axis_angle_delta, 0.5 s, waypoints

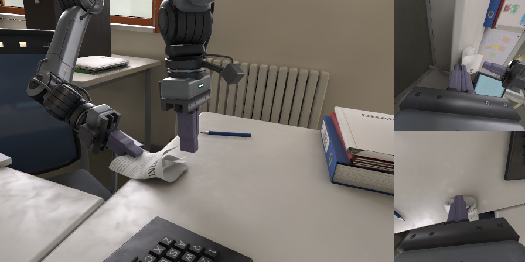R 514 -76 75, 10 -2 -99, -24 -97 -1, 0. L 389 -23 11, 90 -26 -36, 34 -10 93, 4. Base. Camera 599 -557 291, -14 92 -36, 98 18 7

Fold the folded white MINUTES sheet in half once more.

right position: -0.9 4.9 2.0; rotation: -0.17 -0.36 0.92 11.4
left position: 0.2 0.0 -0.2; rotation: 0.34 0.94 0.01 0.5; gripper: 0.5
base: 0.0 0.0 0.0
